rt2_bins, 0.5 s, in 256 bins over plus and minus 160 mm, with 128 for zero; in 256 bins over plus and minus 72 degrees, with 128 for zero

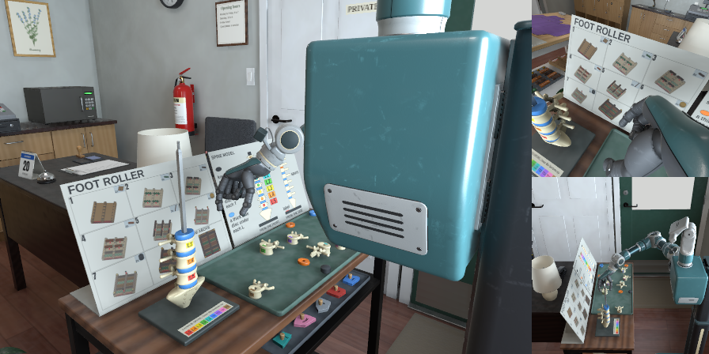R 517 -182 201, -7 44 -90, 99 16 0, 34, tips 15 13 124, 15 80 125, 6 44 74, -10 39 64, -21 39 59. Base. Camera -109 437 522, 62 -74 -27, -77 -64 -1

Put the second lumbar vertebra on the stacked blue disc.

0 135 33 73 128 128 118 165 128 128 128 128 128 128 128 128 128 128 129 129 128 128 128 128 128 128
